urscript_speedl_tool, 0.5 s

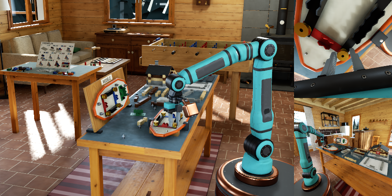R 146 673 1796, 0 100 0, 85 0 53, 34. Base. Camera 735, 0 28 96, 100 0 0

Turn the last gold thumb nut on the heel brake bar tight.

speedl(in_tool([0.000, 0.000, -0.001, 0.01, 0.00, -0.14]), a=5)
rq_move(255)
set_base([0.000, 0.000, 0.000])
